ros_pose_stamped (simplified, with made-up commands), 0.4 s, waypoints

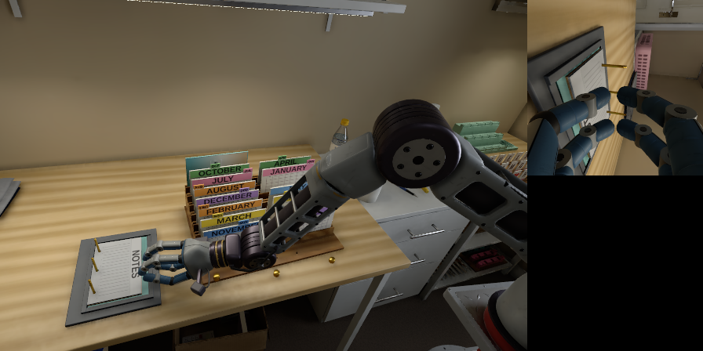R 1083 -240 876, 96 -8 -27, 27 3 96, 5, tips 18 -12 146, 18 10 146, -18 9 145, -18 -9 145. Base. Camera 950 209 1458, -19 -79 -58, -98 16 10
pose: {position: {x: 1.0826, y: -0.2401, z: 0.8756}, orientation: {x: 0.571, y: 0.554, z: 0.400, w: 0.455}}
gripper: {position: 0.0055}
thumb: {thumb_x: 0.0185, thumb_y: -0.0116, thumb_z: 0.1457}
index: {index_x: 0.0184, index_y: 0.0099, index_z: 0.1457}
middle: {middle_x: -0.0184, middle_y: 0.0087, middle_z: 0.1447}
ring: {ring_x: -0.0184, ring_y: -0.0087, ring_z: 0.1450}
base: {forward: 0.0000, left: 0.0000, turn_left: 0.000}

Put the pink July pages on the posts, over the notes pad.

pose: {position: {x: 1.0619, y: -0.2338, z: 0.9216}, orientation: {x: 0.554, y: 0.611, z: 0.429, w: 0.368}}
gripper: {position: 0.0110}
thumb: {thumb_x: 0.0184, thumb_y: -0.0136, thumb_z: 0.1467}
index: {index_x: 0.0184, index_y: 0.0136, index_z: 0.1467}
middle: {middle_x: -0.0184, middle_y: 0.0130, middle_z: 0.1462}
ring: {ring_x: -0.0184, ring_y: -0.0133, ring_z: 0.1466}
base: {forward: 0.0000, left: -0.0002, turn_left: 0.000}
